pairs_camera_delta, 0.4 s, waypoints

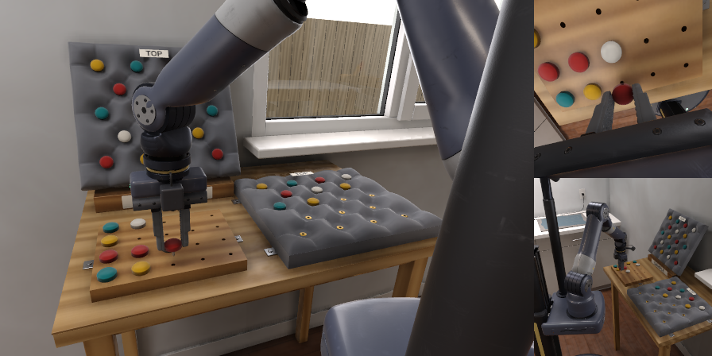R -160 104 552, -5 93 37, 93 -9 36, 28. Base. Camera 359, 5 -93 -37

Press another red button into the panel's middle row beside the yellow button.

position x=+53 y=-35 z=+30 grip=-7 | base forward=+0 left=+0 turn_left=+0.0
